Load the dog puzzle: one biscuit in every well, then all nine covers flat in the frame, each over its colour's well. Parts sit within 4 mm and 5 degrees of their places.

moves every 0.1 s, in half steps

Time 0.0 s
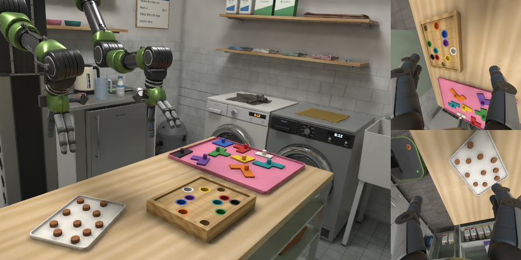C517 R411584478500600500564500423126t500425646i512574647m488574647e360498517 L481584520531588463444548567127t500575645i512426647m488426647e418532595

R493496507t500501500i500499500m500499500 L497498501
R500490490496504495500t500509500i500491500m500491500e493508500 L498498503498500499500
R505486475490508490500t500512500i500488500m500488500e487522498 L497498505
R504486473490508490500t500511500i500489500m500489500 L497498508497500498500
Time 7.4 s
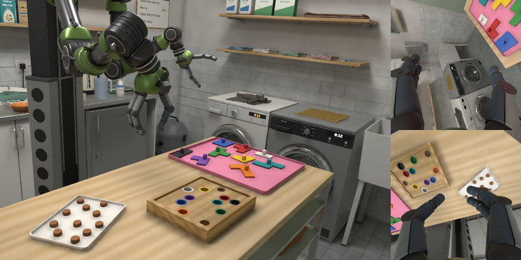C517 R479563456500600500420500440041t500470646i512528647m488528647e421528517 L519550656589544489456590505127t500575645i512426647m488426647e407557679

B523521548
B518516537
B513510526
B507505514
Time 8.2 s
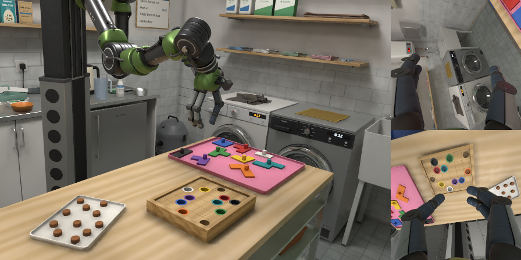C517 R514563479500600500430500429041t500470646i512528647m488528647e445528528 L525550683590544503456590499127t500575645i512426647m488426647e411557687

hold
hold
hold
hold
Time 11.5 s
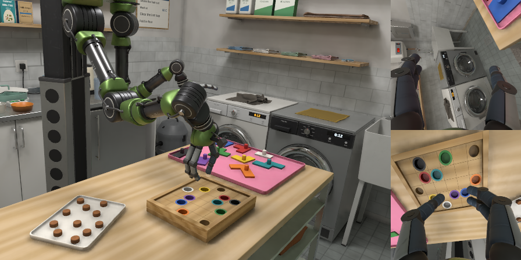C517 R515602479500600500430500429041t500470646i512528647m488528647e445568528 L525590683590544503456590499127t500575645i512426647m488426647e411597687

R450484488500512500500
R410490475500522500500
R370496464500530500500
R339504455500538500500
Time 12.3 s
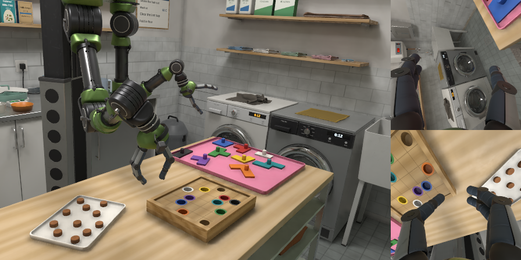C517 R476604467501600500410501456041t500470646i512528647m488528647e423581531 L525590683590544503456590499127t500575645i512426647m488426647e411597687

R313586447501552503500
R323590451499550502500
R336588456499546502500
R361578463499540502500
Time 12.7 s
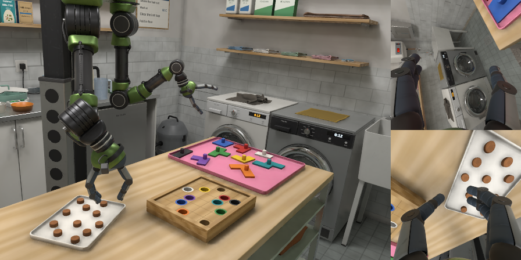C517 R448617459501600500402501482041t500470646i512528647m488528647e410586536 L525590683590544503456590499127t500575645i512426647m488426647e411597687

R387566471499532502500
R419550481499524502500
R446536487499516502500
R468524493
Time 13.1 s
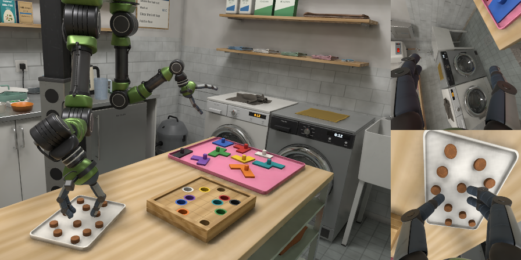C517 R433627455500600500400500497041t500470646i512528647m488528647e404588538 L525590683590544503456590499127t500575645i512426647m488426647e411597687

hold
hold
R496500502
hold
hold
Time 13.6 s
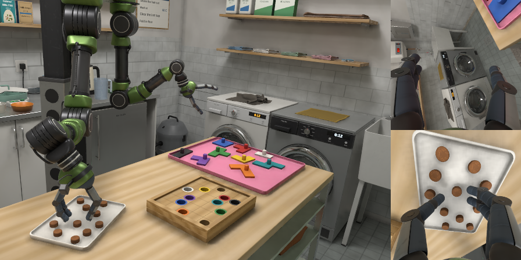C517 R431628454500600500400500499041t500470646i512528647m488528647e403588538 L525590683590544503456590499127t500575645i512426647m488426647e411597687

hold
R500514500t500506500i500495500m500495500
R498528499499500497500
R498532499t500506500i500495500m500495500
R497524501t500502500i500499500m500499500
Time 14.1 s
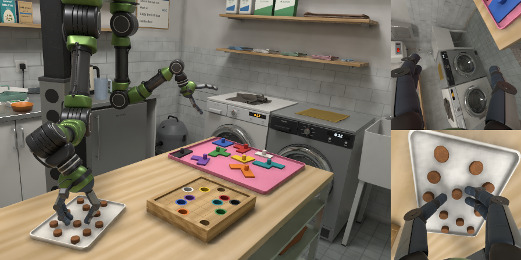C517 R431632454500600500400500499032t500475646i512524647m488524647e403588538 L525590683590544503456590499127t500575645i512426647m488426647e411597687

Rt500508497i500494498m500494498
R499504502t500502500i500497500m500497500
Rt500506498i500495499m500495499
Rt500510497i500492498m500492498
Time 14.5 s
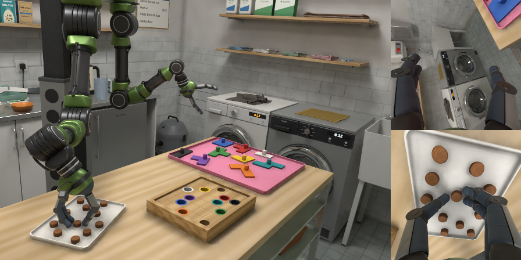C517 R431633454501600500400501499023t500480645i512520646m488521646e403588539 L525590683590544503456590499127t500575645i512426647m488426647e411597687

Rt500514495i500489497m500489497
Rt500495502i500503502m500503502
Rt500490504i500506503
Rt500498501i500501501m500501501
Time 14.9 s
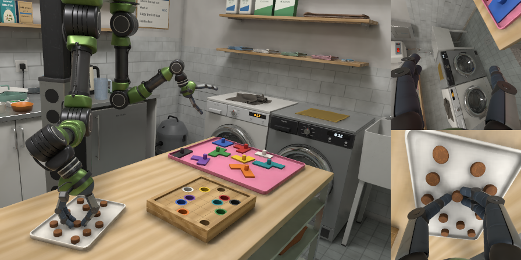C517 R432633454501600500400501499018t500482644i512517646m488517646e403588538 L525590683590544503456590499127t500575645i512426647m488426647e411597687

Rt500515495i500490497m500490497
R498504503t500526487i500481492m500481492
Rt500526486i500479491m500479491
Rt500521489i500481492
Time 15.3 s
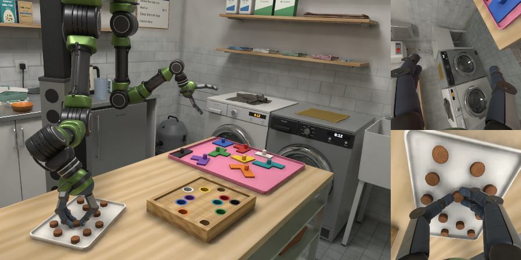C517 R431633454501600500400501499009t500489642i512514645m488515645e403588539 L525590683590544503456590499127t500575645i512426647m488426647e411597687

hold
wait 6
R499498502
R499488502
R504472505
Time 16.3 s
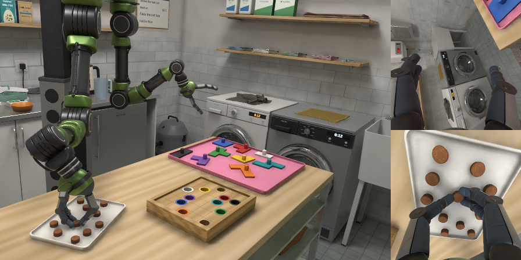C517 R432633454501600500400501499009t500489642i512514645m488515645e403588539 L525590683590544503456590499127t500575645i512426647m488426647e411597687

R524446511t500519491
R552428523
R594436540m500481492
R633456557500498500500t500519491
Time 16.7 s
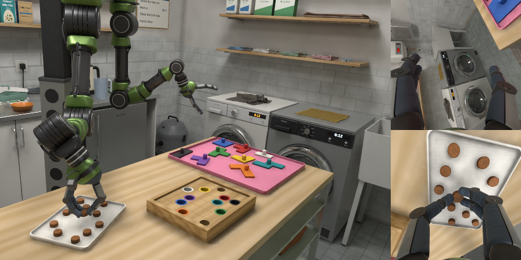C517 R436626455501600500400501499009t500488642i512514645m488514645e405588539 L525590683590544503456590499127t500575645i512426647m488426647e411597687

R664478569i500483493m500482493
R681490576t500518492
R686494579
R686496579t500517492i500484493m500483493
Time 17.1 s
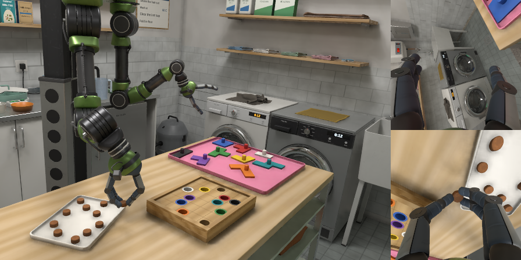C517 R465622467500600500400500498009t500488643i512513645m488514645e414589543 L526590683590544503456590499127t500575645i512426647m488426647e411597687

R677496575t500517492i500485493m500484493
R664498572t500516493i500486494m500485494
R640500562501502498500t500515494i500487495m500486494
R613502551
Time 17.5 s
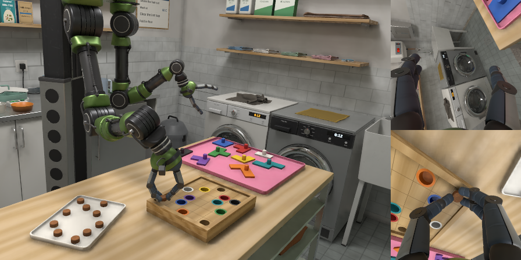C517 R491622477500600500400500498009t500487643i512513645m488514645e423587544 L525590683590544503456590499127t500575645i512426647m488426647e411597687

R577510536t500514494
R550518522i500488495m500487495
R525520513t500513494
R510516507t500512495i500489496m500488495
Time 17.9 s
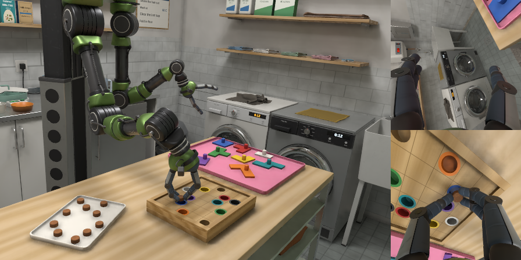C517 R502624482500600500400500499009t500487643i512513645m488514645e428586545 L525590683590544503456590499127t500575645i512426647m488426647e411597687

hold
R501504503
hold
Rt500511495m500489495
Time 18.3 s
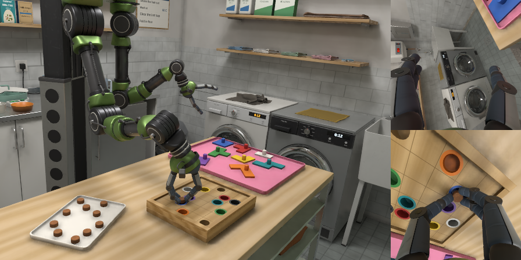C517 R502626482500600500400500499009t500487643i512514645m488514645e428586545 L525590683590544503456590499127t500575645i512426647m488426647e411597687

Ri500490496
Rt500511496
hold
Rt500512495i500489495m500488495
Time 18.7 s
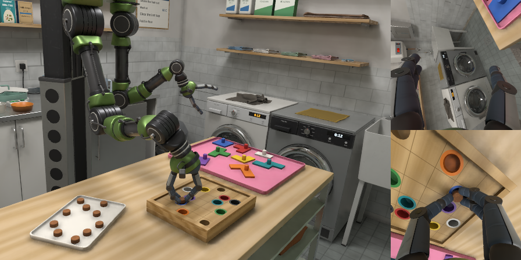C517 R502626482500600500400500499010t500487644i512514645m488514645e428586545 L525590683590544503456590499127t500575645i512426647m488426647e411597687

hold
hold
R497498501t500506498i500495498m500494498
R496498499t500501500i500500501m500499500
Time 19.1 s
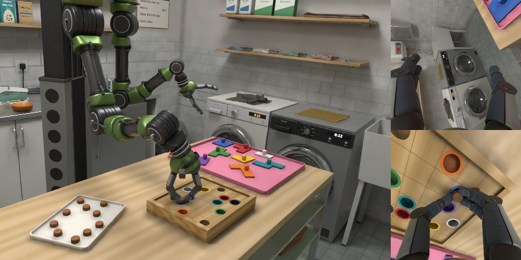C517 R502626482500600500400501499010t500487644i512513645m488514645e428586545 L525590683590544503456590499127t500575645i512426647m488426647e411597687

Rt500498500i500502500m500502500
Rt500497500i500503500m500503500
Rt500497500i500504500m500504500
R499496502t500491500i500509500m500508500
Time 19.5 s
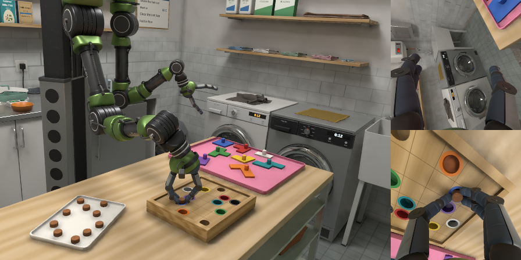C517 R502626482501600500400501499016t500484644i512516645m488517645e428586545 L525590683590544503456590499127t500575645i512426647m488426647e411597687

R498486503t500485501i500514501m500513501
R496478502i500513501m500510501
R480472501t500494501i500507501m500505501
R460476499i500502500
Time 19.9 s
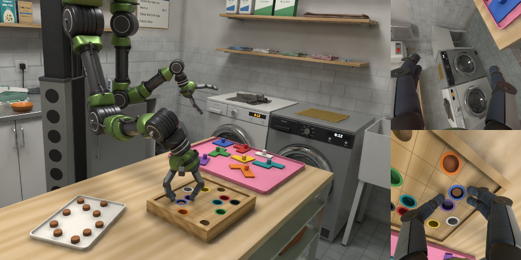C517 R501624482500600500400500499042t500470645i512529646m488528646e427586545 L525590683590544503456590499127t500575645i512426647m488426647e411597687

R421482495
R383490490499498502500
R349494486499500502500
R326498485
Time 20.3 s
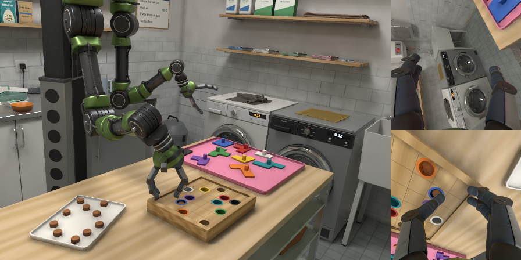C517 R487622480500600500400500498041t500470645i512529646m488529647e420589548 L525590683590544503456590499127t500575645i512426647m488426647e411597687

R314498484500504500500
R312498485500506500500
R318500487500508500500
R327504488501510503500
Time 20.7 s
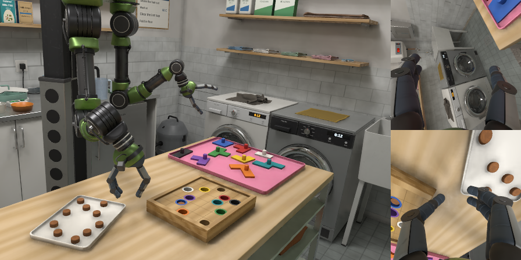C517 R458621477501600499400501501041t500470645i512529646m488529647e409593554 L525590683590544503456590499127t500575645i512426647m488426647e411597687

R347514490501510503500
R369524490501510503500
R401530493499508502500
R427532496
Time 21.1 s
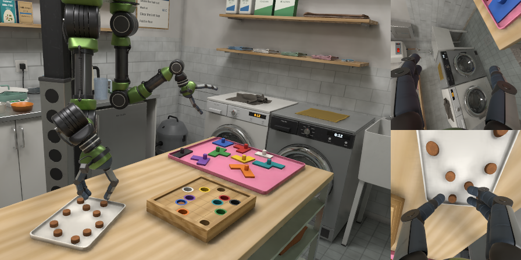C517 R436624476500600500400500506041t500470645i512529646m488529647e403594558 L525590683590544503456590499127t500575645i512426647m488426647e411597687

R455526498500504500500
hold
R487508501
hold
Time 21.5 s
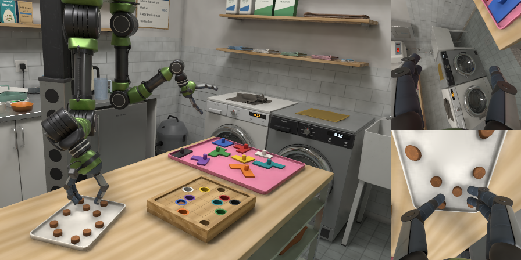C517 R431628475500600500400500508041t500470645i512529646m488529647e401595559 L525590683590544503456590499127t500575645i512426647m488426647e411597687

hold
hold
R499498502
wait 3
R499514502t500504500i500496500m500496500
R502528501t500512500i500489500m500488500
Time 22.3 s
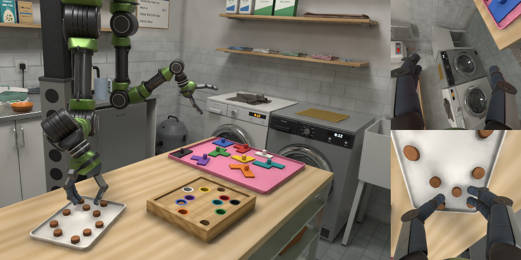C517 R431628475500600500400500508040t500471645i512529646m488528647e401595559 L525590683590544503456590499127t500575645i512426647m488426647e411597687

R502534501t500512500i500489500m500488500
R500526500t500507500i500489500m500493500
R499514502t500505500i500496500m500494500
Ri500496500
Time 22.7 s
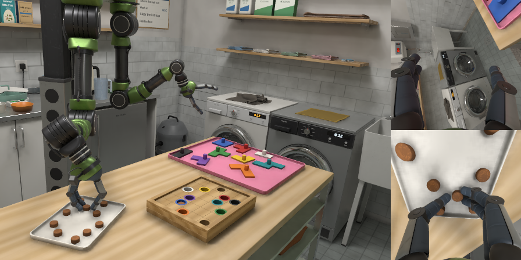C517 R431633475500600500400500508018t500482645i512517646m488517647e401595560 L525590683590544503456590499127t500575645i512426647m488426647e411597687

Rt500510497i500494498m500492498
Rt500518492i500487495m500486494
Rt500519491i500486495m500485494
Rt500514494i500489496m500488496
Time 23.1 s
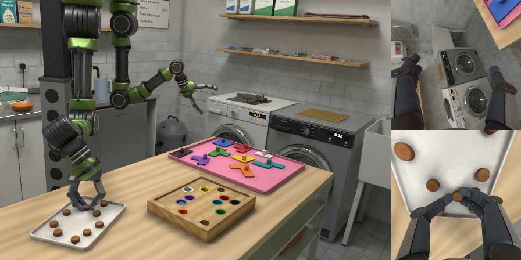C517 R431633475500600500400500508010t500487644i512514646m488514646e401595560 L525590683590544503456590499127t500575645i512426647m488426647e411597687

Rt500507497i500494498m500493498
hold
Rm500492498
R499500502t500509497i500493498
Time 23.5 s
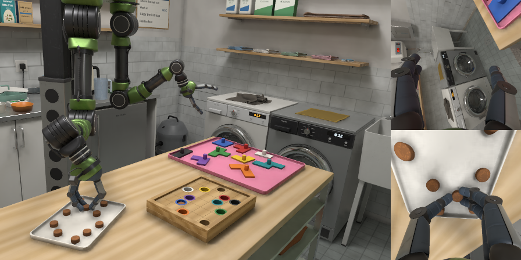C517 R431633475500600500400500508011t500486644i512514646m488514646e401595560 L525590683590544503456590499127t500575645i512426647m488426647e411597687

R499490502500500500500t500510496i500492497m500491497
R505474503
R526448508500498500500
R554430517500496500500t500509497i500493498
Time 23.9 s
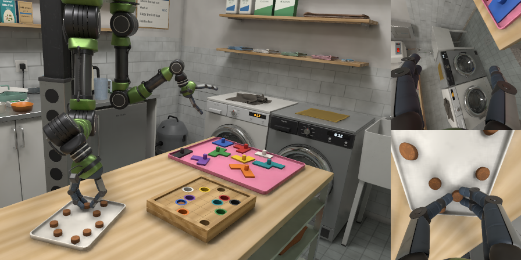C517 R432631475500600500400500508010t500486644i512514646m488514646e401595560 L525590683590544503456590499127t500575645i512426647m488426647e411597687

R598434531500494500500
R636454545500492500500
R667474554500492500500t500508497m500492497
R682488560500492500500i500494497
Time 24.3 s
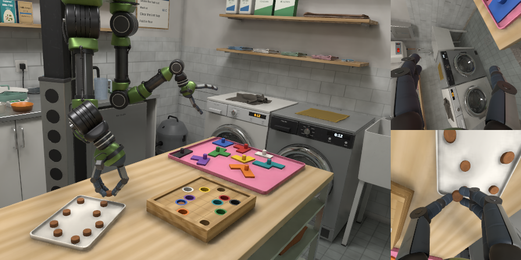C517 R450622481499600500400499504011t500486644i512514646m488514646e406594558 L525590683590544503456590499127t500575645i512426647m488426647e411597687

R690494562501494498500t500507498i500494498m500493498
R693498562499494497500t500506498i500495498
R694498563
R694498563499500497500m500494498
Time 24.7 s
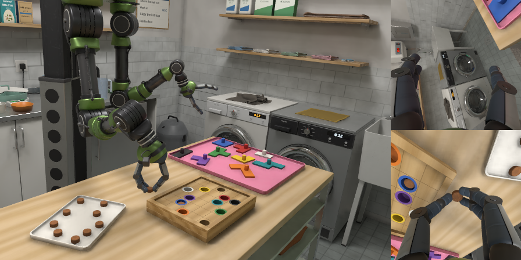C517 R480622490499600500400499501011t500486645i512514646m488514646e414593556 L525590683590544503456590499127t500575645i512426647m488426647e411597687

R694498563t500506498
R693498562499504497500i500496499
R684498561499506497500t500505498m500495498
R670498556499508497500
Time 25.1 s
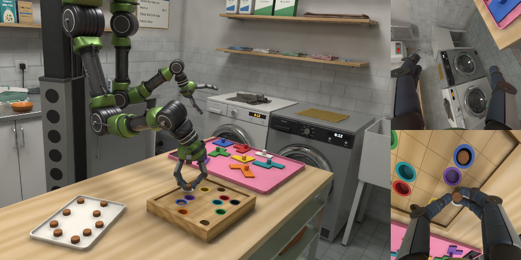C517 R510622499499600500400499502011t500486645i512514646m488514646e429588553 L525590683590544503456590499127t500575645i512426647m488426647e411597687

R644498548499508497500
R617502539498508499500
R581510527
R554518517
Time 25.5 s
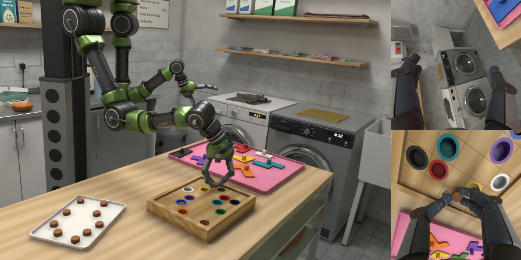C517 R529622505499600500400499506011t500486645i512514646m488514646e441583552 L526590683590544503456590499127t500575645i512426647m488426647e411597687

R529520510501502498500
R514516505501502498500
hold
hold
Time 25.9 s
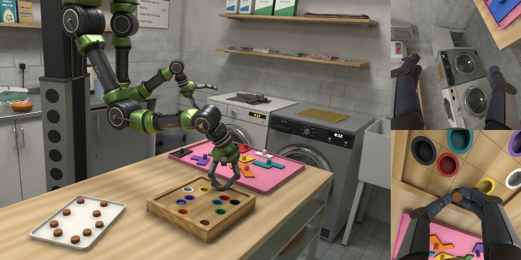C517 R535625507499600500400499507011t500486645i512514646m488514646e443581551 L525590683590544503456590499127t500575645i512426647m488426647e411597687

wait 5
R497498501
hold
hold
Rt500503499i500498499m500497499
R496498502t500499500i500499500m500499500
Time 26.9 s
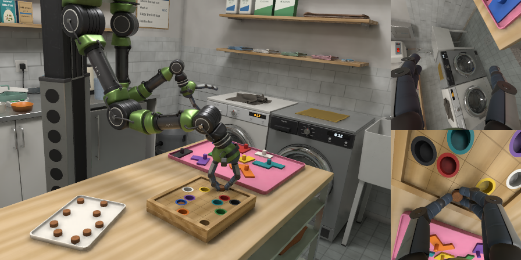C517 R535625507500600500400500507012t500485645i512515646m488514646e443581551 L525590683590544503456590499127t500575645i512426647m488426647e411597687

Rt500498500i500502500m500502500
Rt500497500i500503500m500503500
R497494501t500497500i500504500m500504500
R499488502t500492500i500508500m500508500
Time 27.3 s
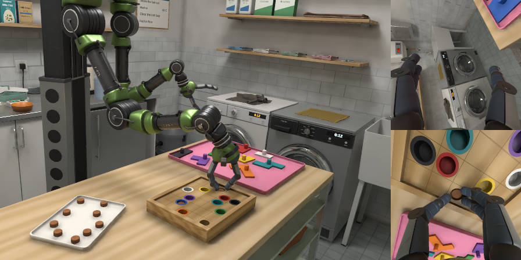C517 R534625507500600500400500507019t500481645i512518646m488518647e443582552 L525590683590544503456590499127t500575645i512426647m488426647e411597687

R497480501t500489500i500511500m500512500
R493474500500498500500t500490500i500510500
R473476494500496500500
R444482486500494500500
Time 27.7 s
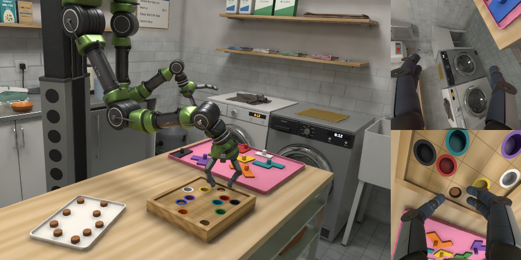C517 R533622506500600500400500506040t500471645i512528646m488528647e443582551 L526590683590544503456590499127t500575645i512426647m488426647e411597687

R400490475500492500500
R360496464500490500500
R329498456500488500500
R313498451500488500500
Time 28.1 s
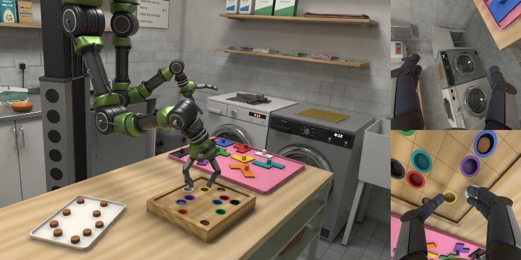C517 R512621501500600500400500501041t500470645i512529646m488529647e431587553 L525590683590544503456590499127t500575645i512426647m488426647e411597687

R306498450500488500500
R304498450
R301498451
R302498449
